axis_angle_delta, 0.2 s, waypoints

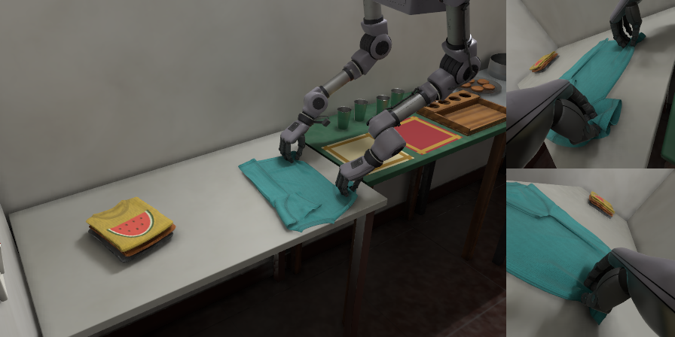R 319 -106 816, 1 6 -100, 99 17 2, 10, tips 15 33 124, 21 58 125, 5 57 125, -12 58 121, -30 55 110. L 226 144 816, -1 -9 -100, -94 34 -2, 7, tips 15 -33 124, 21 -54 125, 5 -56 125, -12 -57 121, -30 -58 109. Base. Camera 926 1294 1703, -26 -81 -52, -95 32 -2

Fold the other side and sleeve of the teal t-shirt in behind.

right position: 0.0 0.0 -0.2; rotation: -0.51 0.28 0.81 0.1; gripper: 0.2; thumb: 0.0 0.5 0.0; index: 0.0 -0.4 0.0; middle: 0.0 -0.4 0.0; ring: 0.0 -0.5 0.0; little: 0.1 -0.6 0.0
left position: 0.1 -0.2 -0.1; rotation: -0.64 0.64 -0.43 0.1; gripper: 0.0; thumb: 0.0 -0.5 0.0; index: 0.0 0.5 0.0; middle: 0.0 0.5 0.0; ring: 0.0 0.4 0.0; little: 0.1 0.4 0.0
base: 0.0 0.0 0.0
